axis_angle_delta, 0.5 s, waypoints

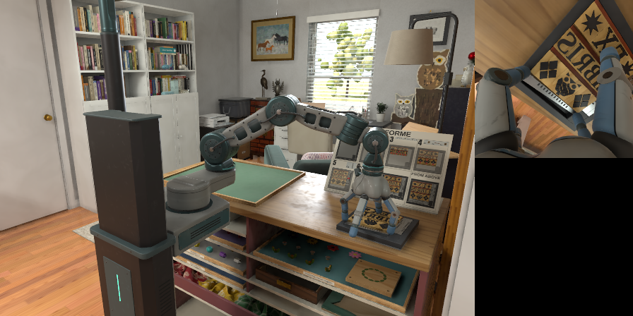R 340 -494 38, -1 0 -100, -8 -100 0, 120, tips 0 -69 157, 110 0 149, 0 69 158, -113 0 147. Base. Camera -655 -725 500, 78 57 -26, 59 -81 -1

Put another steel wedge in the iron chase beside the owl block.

position: 0.0 0.0 0.0; rotation: -0.68 -0.72 -0.17 0.1; gripper: 10.5; thumb: 0.0 0.8 0.0; index: 0.0 0.0 -0.1; middle: 0.0 -0.8 0.0; ring: 0.1 0.0 0.1
